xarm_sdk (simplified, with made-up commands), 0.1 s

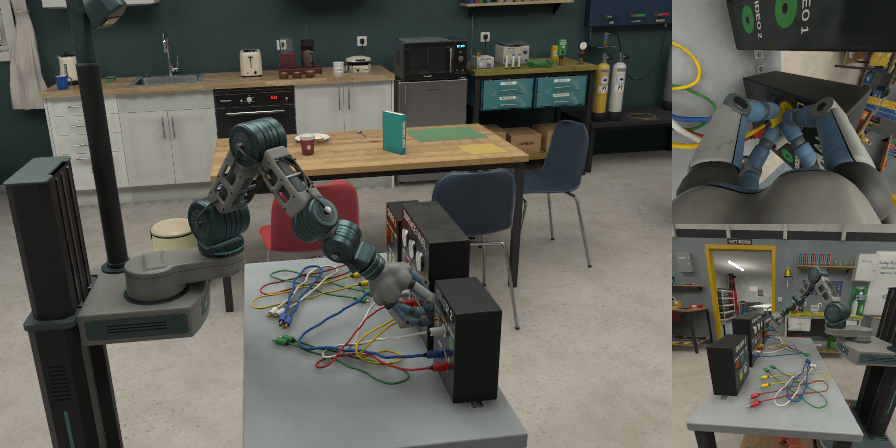R 676 -218 149, 71 -2 -71, 48 -72 50, 9, tips 0 -21 155, 9 0 150, 0 7 150, -19 0 155. Base. Camera 348 -1524 862, 9 93 -35, 99 -11 -3
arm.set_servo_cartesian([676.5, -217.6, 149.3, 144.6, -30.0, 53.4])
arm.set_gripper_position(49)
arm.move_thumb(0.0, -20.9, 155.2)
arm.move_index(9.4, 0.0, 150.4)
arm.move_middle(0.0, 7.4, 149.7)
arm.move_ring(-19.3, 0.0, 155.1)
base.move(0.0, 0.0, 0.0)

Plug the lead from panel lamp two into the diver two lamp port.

arm.set_servo_cartesian([684.4, -218.3, 151.1, 146.4, -28.7, 53.7])
arm.set_gripper_position(0)
arm.move_thumb(0.0, 7.2, 137.5)
arm.move_index(-17.8, 0.0, 128.0)
arm.move_middle(0.0, -18.7, 127.5)
arm.move_ring(19.9, -2.0, 124.7)
base.move(0.2, 0.0, 0.0)
